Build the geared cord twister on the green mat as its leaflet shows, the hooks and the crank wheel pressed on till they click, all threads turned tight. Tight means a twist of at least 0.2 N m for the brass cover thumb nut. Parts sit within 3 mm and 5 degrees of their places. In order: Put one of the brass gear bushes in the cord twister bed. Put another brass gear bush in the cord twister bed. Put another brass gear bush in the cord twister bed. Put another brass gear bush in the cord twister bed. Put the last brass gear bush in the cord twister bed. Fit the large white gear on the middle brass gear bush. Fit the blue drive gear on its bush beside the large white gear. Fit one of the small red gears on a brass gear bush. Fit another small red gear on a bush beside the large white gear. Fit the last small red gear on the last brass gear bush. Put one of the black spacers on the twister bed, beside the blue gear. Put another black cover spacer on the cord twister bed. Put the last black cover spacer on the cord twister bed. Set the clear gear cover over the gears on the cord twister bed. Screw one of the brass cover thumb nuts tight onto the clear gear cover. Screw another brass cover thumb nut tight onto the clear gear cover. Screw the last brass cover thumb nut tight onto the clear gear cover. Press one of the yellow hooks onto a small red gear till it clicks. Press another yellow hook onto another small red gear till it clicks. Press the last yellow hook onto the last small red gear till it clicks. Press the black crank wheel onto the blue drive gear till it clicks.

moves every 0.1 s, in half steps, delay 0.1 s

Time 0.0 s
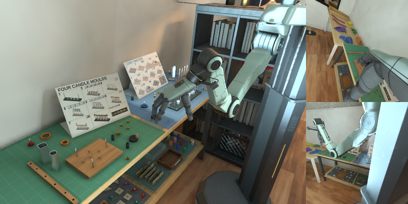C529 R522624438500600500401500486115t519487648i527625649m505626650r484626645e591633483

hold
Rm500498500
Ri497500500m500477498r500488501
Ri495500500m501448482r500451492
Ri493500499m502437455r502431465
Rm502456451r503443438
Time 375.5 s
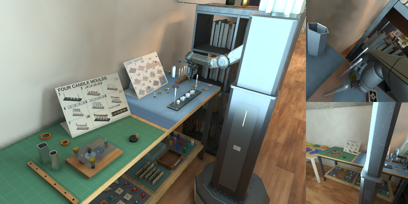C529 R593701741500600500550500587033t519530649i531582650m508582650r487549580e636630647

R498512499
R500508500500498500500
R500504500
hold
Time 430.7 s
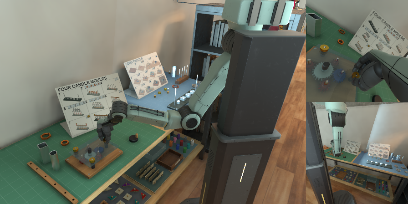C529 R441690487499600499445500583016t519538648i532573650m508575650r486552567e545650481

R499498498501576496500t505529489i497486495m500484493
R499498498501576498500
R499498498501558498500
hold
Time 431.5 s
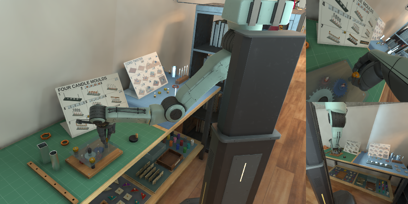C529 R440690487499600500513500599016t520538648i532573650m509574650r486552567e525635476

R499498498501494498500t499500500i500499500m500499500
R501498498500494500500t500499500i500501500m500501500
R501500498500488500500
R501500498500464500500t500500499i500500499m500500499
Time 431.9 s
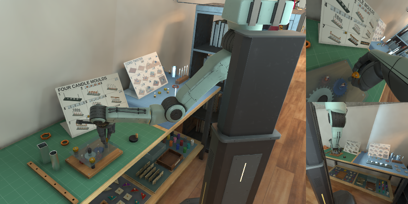C529 R440690487500600500510500600020t519536648i532575650m508576650r486552567e526636476

R501500498500438500500t500499500i500500499m500500499
R502500501500426500500t500497500i500503500m501502500
R502500501500424500500m501502500
R502500501500424500500m500502500
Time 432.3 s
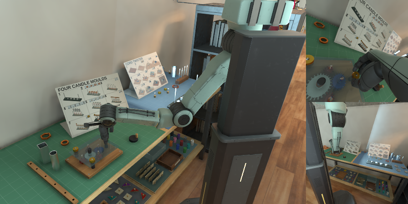C529 R441690487500600500469500595023t519535648i532576649m508578650r486552567e537645478

R502502501500424500500m500501500
R502502501499428502500
R502500501499430502500i499500500m500499500r500498504
R501500502500434500500r501497507
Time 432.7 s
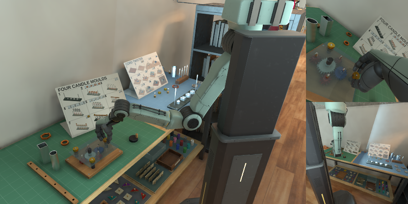C529 R441690487500600501422500562026t519534648i532578650m509580650r486552567e550653484

R501502502498436499500i499501500r501497508
R501502502498436499500t500499501r500499507
R501502502498438501500r500500505
R501502502498438501500r500500503
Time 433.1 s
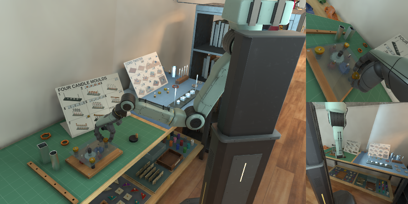C529 R441690487500600501401500516026t519533648i531579650m509579650r487549576e554655490

R501502502498438499500
R499500502499436498500r500500501
R499502502499434498500
R500502500498434499500
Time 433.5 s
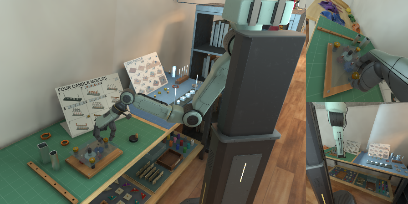C529 R441690487499600501405500468027t519533649i531579650m509579650r487549579e551654495

R500500500498432499500
R499500502499428498500
R499500502499426496500
R500500500499426498500
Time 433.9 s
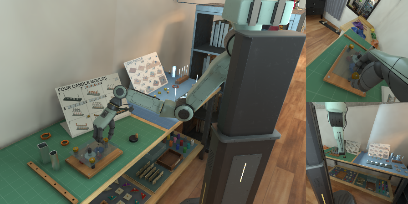C529 R441690487499600501435500424027t519533649i531579650m509579650r487549579e541648500

R499500502499426498500
R501498502499428498500
R502498501499436498500
R500498500501446498500
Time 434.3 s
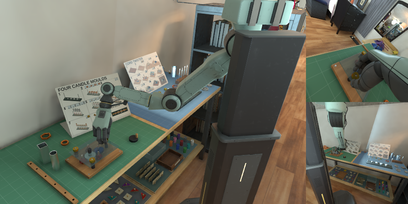C529 R441690488499600500486500401027t519533649i531579650m509579650r487549579e525636504

R500498500501450498500
R500498500501452498500
R500498500501470498500
hold
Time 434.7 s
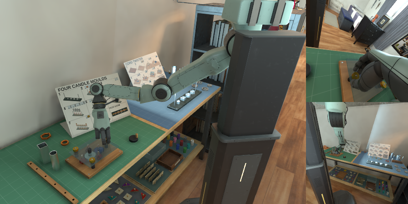C529 R441690488500600500527500404027t519533649i531579650m509579650r487549579e512622504

R502500501500498500500
hold
hold
R498500499500504500500t500502500i500499500m499498500
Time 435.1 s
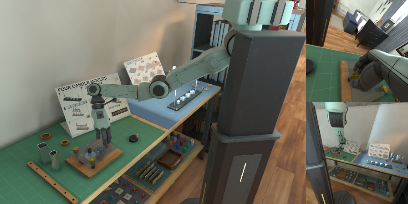C529 R441690488500600500531500405027t519533649i531579650m509579650r487549579e510619503

R500500500500506500500t500506500i500496500m499495500
R502498501500506500500i500495500m500495500
R502500501500506500500t500501500i500495500m500495500
R501500498500504500500t501503499i499500500m500499499
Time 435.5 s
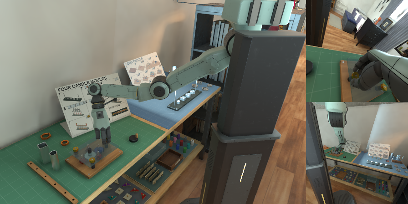C529 R441690488500600500528500404021t519535649i531576650m508575650r487549579e511621504

R501500498500508500500t502517495i499495498m500493497r500500499
R500500500500526500500t504531489i498489496m499487494r500500496
R502500501500546500500t505540483i498483494m499483492
R502498499500554500500r500500497
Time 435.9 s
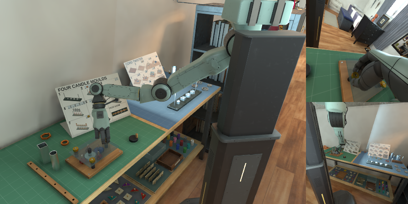C529 R440690488500600500518500402018t519537649i531575650m508573649r487549578e515625504

R503498497500558500500i497482493r500500497
R503500497500566500500i497483494r500500497
R503500497499572502500t506536486i497485495r500501497
R503498497499574502500t506534487i497486495m499485493r500501497
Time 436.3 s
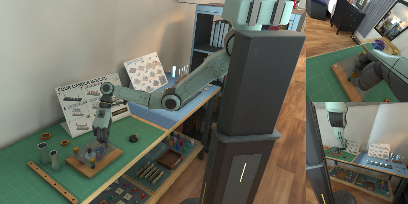C529 R441690488501600500472500404016t518538648i531573649m508573649r487549573e528639503

R501500496500574500500t506532488i497487495m499486494r500501497
R501500496500574500500t506528490i498489496m500488495r500501497
R501498496501572502500t506527490r500501497
R501500496501570502500t506526491r500501498
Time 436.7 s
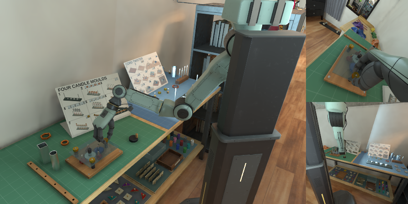C529 R441690488501600500425500434016t518538648i530574649m508574649r487550569e543650499

R501500496500568500500
R501498496500564500500t506527490
R501498496502564501500
R500500494502564501500t506530489i498487496m499486494
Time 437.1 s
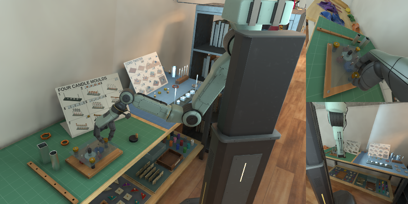C529 R441690488500600499402500481017t518538648i531574649m508574650r486551567e553654494

R500498494502564501500t506531488i498486495m499485493
R499498496502564501500
R499500496502564501500
R499498496500566500500
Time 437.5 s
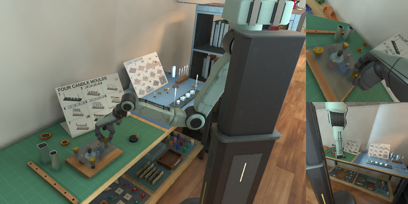C529 R441690487500600500405500530016t519538648i531574649m508574650r486551567e554655489

R499498496501570498500
R497498495501572498500
R497498495502574499500
R497498497502576499500
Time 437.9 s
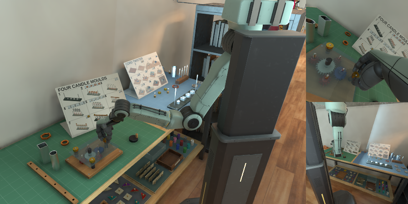C529 R441690487500600499433500574016t519539648i531574649m508574650r486551567e547652483

R497498497501578498500
R499498498500578500500
R499498498500576500500
R499498498501556498500
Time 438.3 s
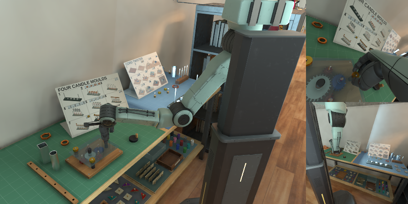C529 R441690487499600500486500599016t519539648i531574649m508574649r486551567e533642477

R499498498501526498500
hold
hold
R499498498501498498500t504523492i497488496m499488495
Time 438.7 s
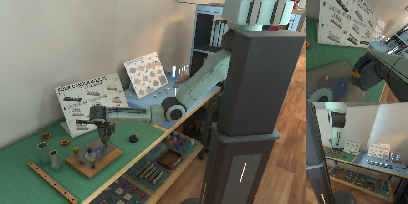C529 R441690487499600500512500599016t519539648i531574649m508574649r486551567e525635475

R499498498501496498500t501508498i499496499m500496499
R499498498498494499500t499500500i501500500m500501500
R501498498498488499500t500499500i501500500
R501498498500464500500i500500499
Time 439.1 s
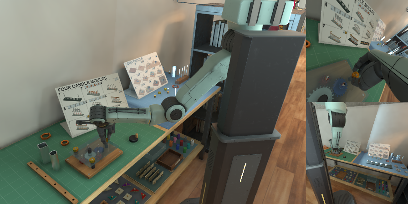C529 R441690487500600500510500600019t519538648i532576650m508576650r486551567e526636476

R498500499500438500500t500499500i499500500m500500499
R500500500499426502500t500497500i499502500m500502500
R502500499499424502500i499503500m500503500
R502500499500424500500i500502500
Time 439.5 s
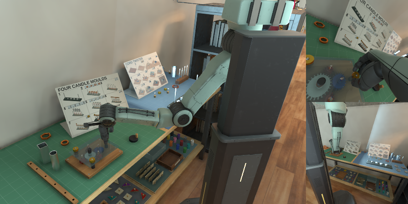C529 R440690487500600500469500595022t519536649i532577650m508578650r486551567e537645478

R501500502500426500500i501500500
R501502502499428502500i500499500
R502502501499430502500t500499500m500499500r500499502
R501500502499434502500i499500500r500499506
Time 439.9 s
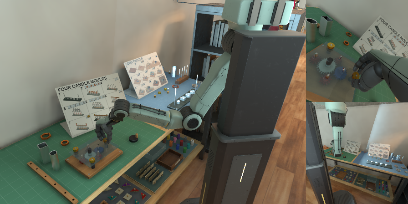C529 R441690487500600500422500563026t519534648i532579650m508580650r486551567e550653484

R501500502498436499500r500497508
R501502502498436499500r500498508
R499502502498438501500r500499505
R501502502498438499500i500501500r500500503
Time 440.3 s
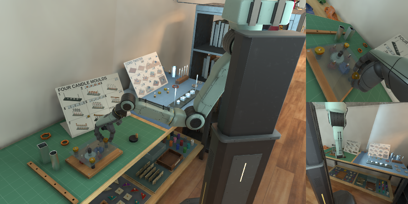C529 R441690487500600501401500516026t519533648i531578650m508579650r487548576e554655490

R501502502498438499500r500500502
R499502502498436499500
R499502502499434498500
R499502502499434498500
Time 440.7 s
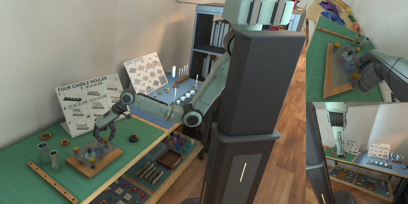C529 R441690487499600501405500468026t519533648i531579650m508579650r487548579e551654495

R499500502498432499500
R500500500498428499500
R502500501499426498500
R499500502499426496500
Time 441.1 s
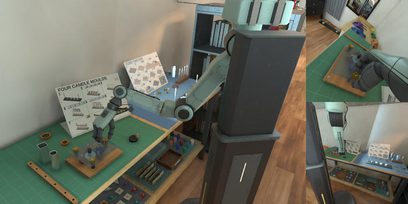C529 R441690487499600501435500424027t519533649i531579650m508579650r487548579e541648500

R499500502499426496500
R499498502499428498500
R500498500499436498500
R502498501501446498500
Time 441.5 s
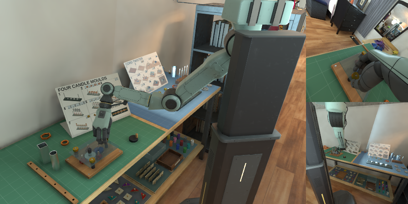C529 R441690488499600500486500401027t519533649i531579650m508579650r487548579e525636504

R502498501501450498500
R500498500501452498500
R500498500500468500500
R500498500
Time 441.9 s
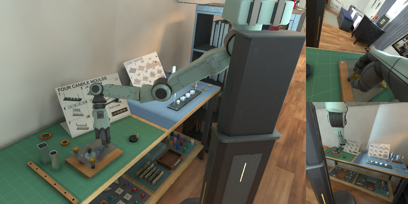C529 R441690488500600500526500404027t519533649i531579650m508579650r487548579e512621504

hold
hold
R500500500500502500500t501501500m501499500
R500500500500504500500t501505500i500496500m501495500
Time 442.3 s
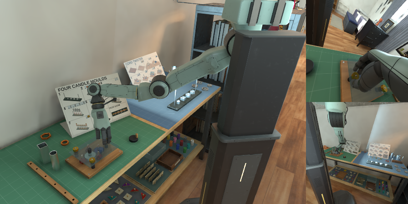C529 R441690488500600500531500405027t519533649i531579650m508579650r487548579e510620503

R500500500500506500500m500495500
R502500501500506500500t500499500i500496500m500495500
R502500499500506500500i500496500m500499500
R501500498500510500500t501508498i499498499m500496498
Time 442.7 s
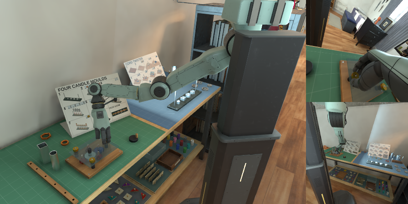C529 R441690488500600500528500404021t519535649i531576650m508575650r487548579e512621504

R500500500500526500500t502524493i498492497m499491495r500501497
R501500502500544500500t503530490i498489496m499488494r500500496
R502500501500554500500t504531489i498487496m499487495
R502500499500560500500t505533487i498485495m499485494r500500497
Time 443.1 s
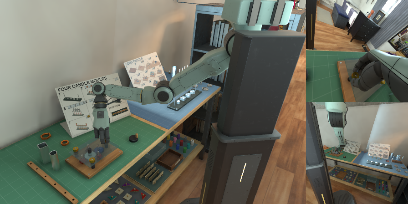C529 R441690488500600500508500400017t519537648i530574649m508573649r487549577e518629504

R502500499500568500500t506536485i498483494m499483493r500500497
R501500496500574500500r500500497
R503500497499576502500r500501497
R503500497499576502500t505534486i497485494m500485493r500501497
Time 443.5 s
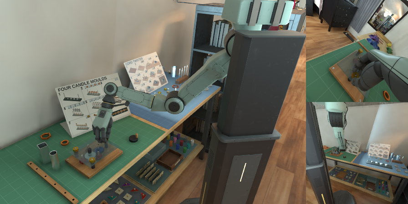C529 R441690488501600500457500410016t518538648i531573649m507573649r487549573e533642502

R501500496500574500500t505532487i497486495m500486493r500501497
R501500496502572501500t505530488i497487495r500501497
R501500496502568501500t506529489i497488495m500487494
R501500496500566500500r500502498
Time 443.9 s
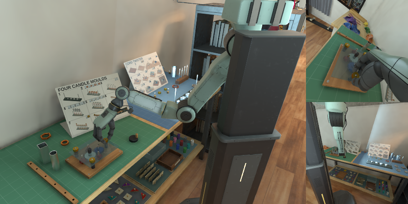C529 R441690488500600500415500447016t518538648i531573649m507573649r487550569e547652497

R501500496502564501500
R501500496502564501500
R502500494502564501500t506531488i497486495m499485493
R499498496502554501500
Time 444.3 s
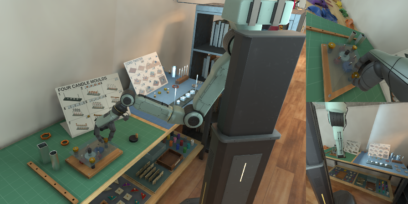C529 R441690488500600499400500495016t518538648i531574649m508574649r486552567e554655492

R499498496502528501500t507532488i497485495m499484493
hold
hold
R499500498500498500500t505528490i498486495m500486494
